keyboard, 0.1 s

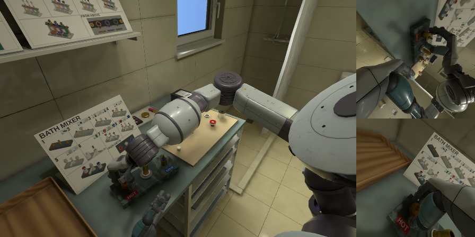R -228 635 471, 2 100 1, -87 1 50, 44, tips 21 26 153, 33 90 155, 9 90 155. L -59 532 334, 51 -52 68, 4 -78 -63, 119, tips 21 14 152, 30 -130 154, 6 -130 154. Base. Camera 1504, -1 56 83, 100 1 0

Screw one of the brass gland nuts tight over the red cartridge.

R> q8 x1
